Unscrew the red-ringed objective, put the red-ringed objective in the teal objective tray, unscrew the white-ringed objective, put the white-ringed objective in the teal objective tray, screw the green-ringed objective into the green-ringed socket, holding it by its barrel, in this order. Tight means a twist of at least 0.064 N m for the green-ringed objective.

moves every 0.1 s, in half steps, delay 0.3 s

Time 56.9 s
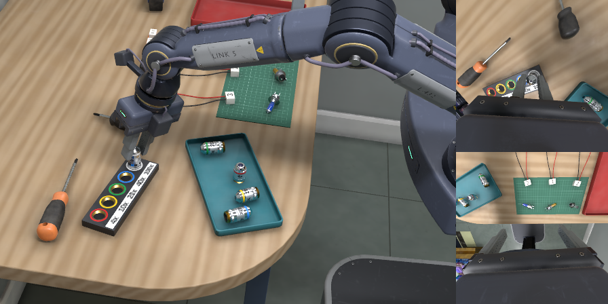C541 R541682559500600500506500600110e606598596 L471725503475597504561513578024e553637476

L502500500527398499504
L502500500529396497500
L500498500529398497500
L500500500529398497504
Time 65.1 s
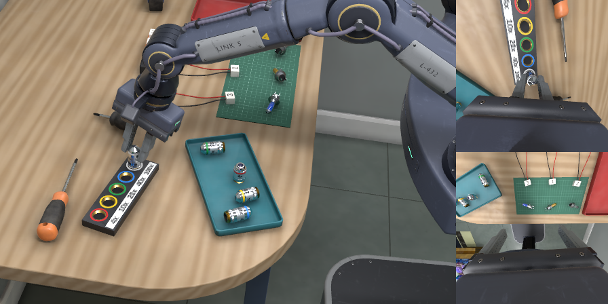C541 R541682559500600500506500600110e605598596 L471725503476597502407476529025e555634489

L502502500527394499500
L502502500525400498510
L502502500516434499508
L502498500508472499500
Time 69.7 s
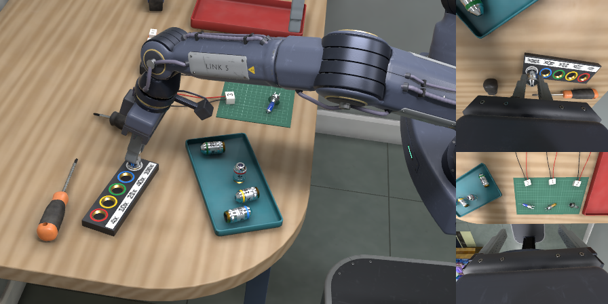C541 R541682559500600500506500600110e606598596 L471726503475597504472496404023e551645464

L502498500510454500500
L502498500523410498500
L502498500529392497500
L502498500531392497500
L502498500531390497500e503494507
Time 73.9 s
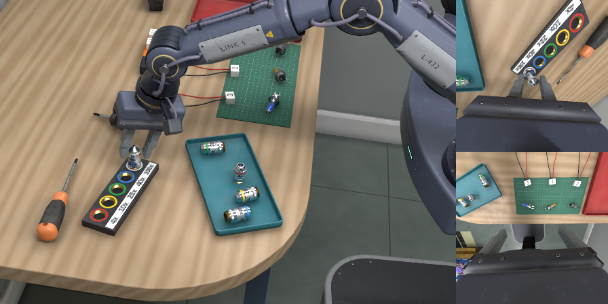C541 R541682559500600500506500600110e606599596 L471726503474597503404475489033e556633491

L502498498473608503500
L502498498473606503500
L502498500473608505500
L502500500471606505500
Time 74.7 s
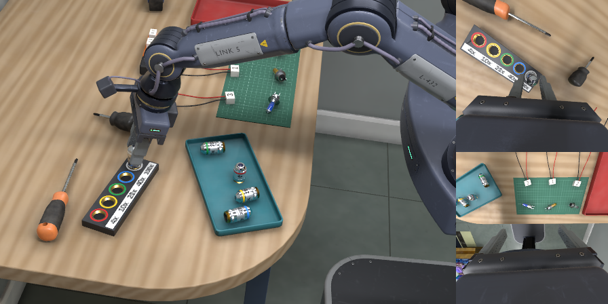C541 R541682559500600500506500600110e606599596 L471726503474597503500496600033e554635480

L502498500471604505500
L502500500471608505500
L502498500473606503500
L502498500471608503500
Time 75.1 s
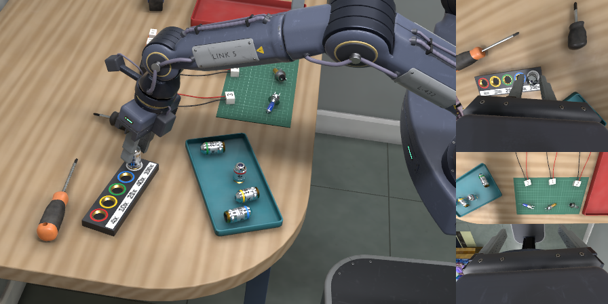C541 R541682559500600500506500600110e606599596 L471726503474597503571517568033e553637475

L502498500471608505500
L502500500471608505500
L502500500471606503500e494520477
L502498500471606503500
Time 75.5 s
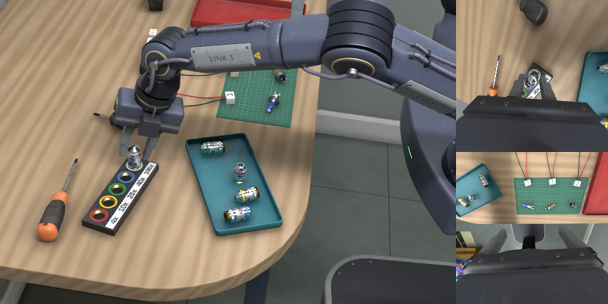C541 R541682559500600500506500600110e606599596 L471726503475597504597525502033e553639472

L502498498473608503500
L502498500473608503500
L502498500473606505500
L502498500471608505500
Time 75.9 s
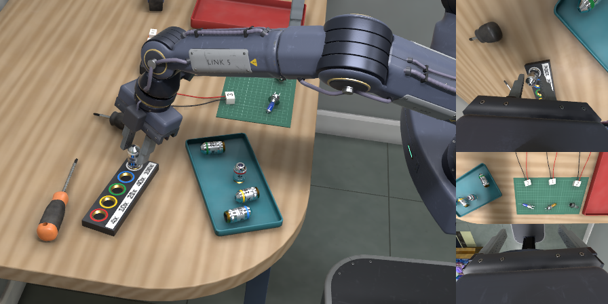C541 R541682559500600500506500600110e605598596 L471726503475597503558518420033e551642467

L502498500473600503494
L502498500483566503500
L502498500494528501500
L502498500498506500494
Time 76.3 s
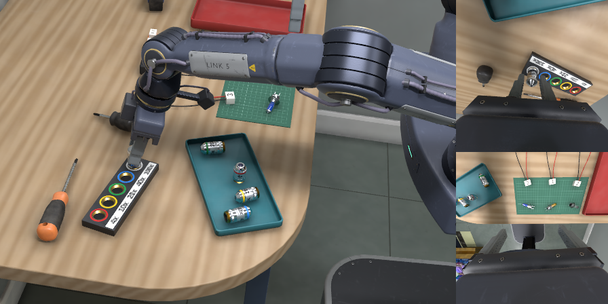C541 R541682559500600500506500600110e605598596 L471726503475597503485499401033e551645464

hold
L502498500500500500494
hold
hold
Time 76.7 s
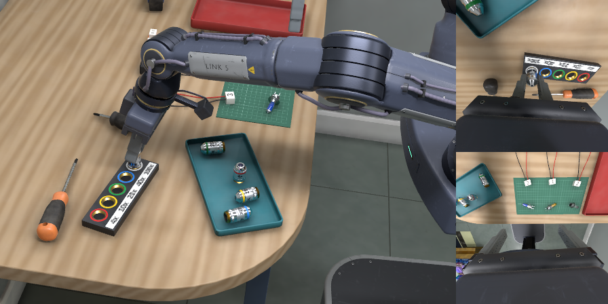C541 R541682559500600500506500600110e606598596 L471726503475597503472496404023e551645464

hold
L502498500510454500500
L502498500523410498500
L502498500529394497500
L502498500531392497500
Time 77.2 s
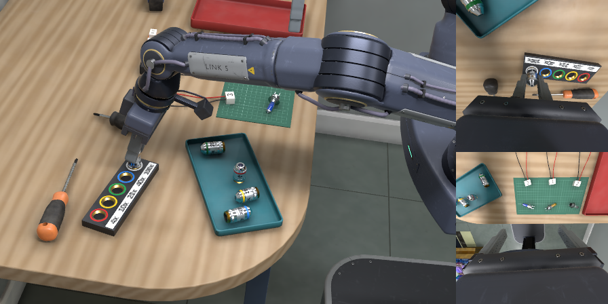C541 R541682559500600500506500600110e605598596 L471726503475597504477498403023e551645464

L502498500531394497500
L502498500531394497500e501496506
L502500500531392499504
L500502500531390499500
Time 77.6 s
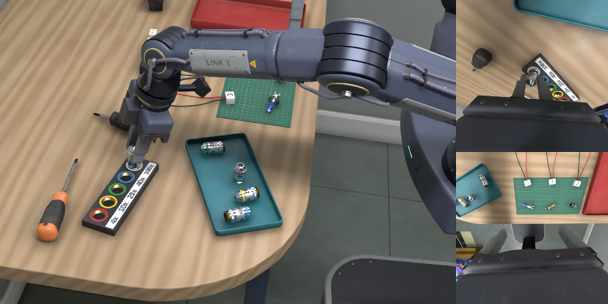C541 R541682559500600500506500600110e605598596 L471726503475597502552516416024e551642468

L500502500531392499500
L500502500531390499500
L502502500529390499500
L502502498527394499500
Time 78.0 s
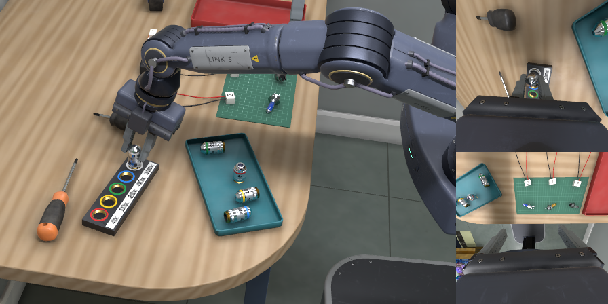C541 R541682559500600500506500600110e605598596 L471725503476597503595525483025e552640471

L504500499527394497500
L504502499529392497500
L504502499529392497500
L504502501527390497500
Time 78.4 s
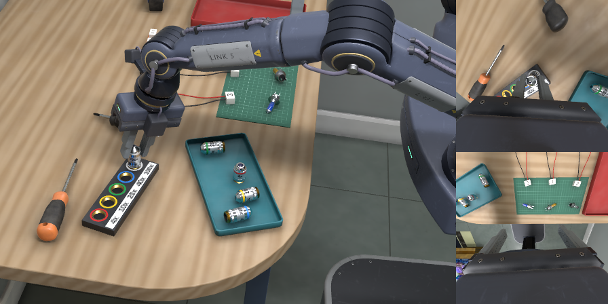C541 R541682559500600500506500600110e605598596 L471725503475597504582520553025e553638474

L504502501527390495504
L504500501527394495500
L504500501531394497500
L504500501531392497500
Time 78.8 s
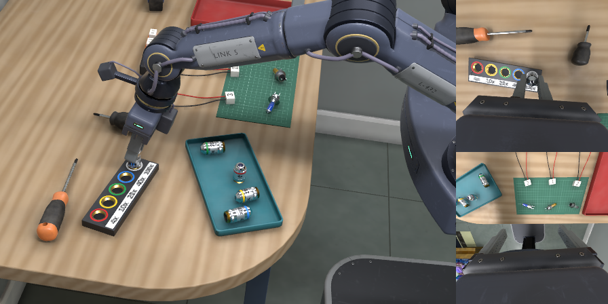C541 R541682559500600500506500600110e606598596 L471726503474596504516501599023e554635479

L504500501531392497504
L502500500533392498500
L500502500533392500500e502500513
L500502500531394499500
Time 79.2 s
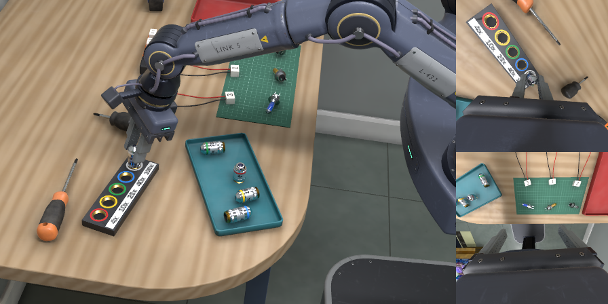C541 R541682559500600500506500600110e606598596 L471725503475597502433482572024e555634487

L500502500529394499504
L500502500528394501500
L502502500529392499500
L504500501527398499510
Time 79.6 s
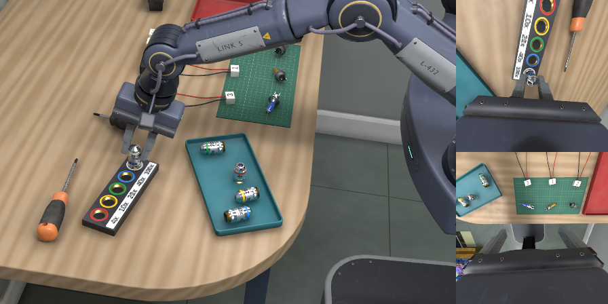C541 R541682559500600500506500600110e605598596 L471725503476597503403476497025e555634491

L504500499514436498508
L500498500506472501500
L502500500502494500500
hold
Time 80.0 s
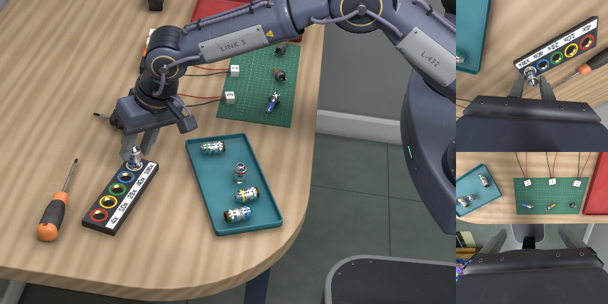C541 R541682559500600500506500600110e606598596 L471726503475597504432485428035e556634496

L502498498
hold
hold
hold
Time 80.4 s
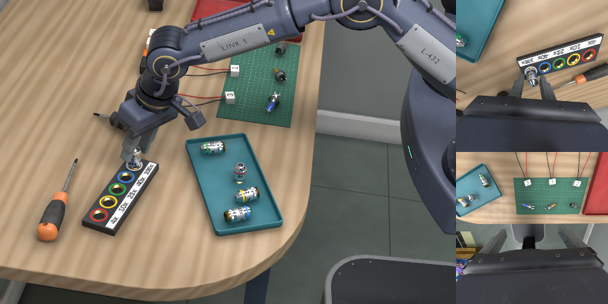C541 R541682559500600500506500600110e606598596 L471726503475597503436486424033e556634496

L502498500487544502500
L502498500477590504500
L502498500471608503500
L502498498471608503500
L502498500473608505500
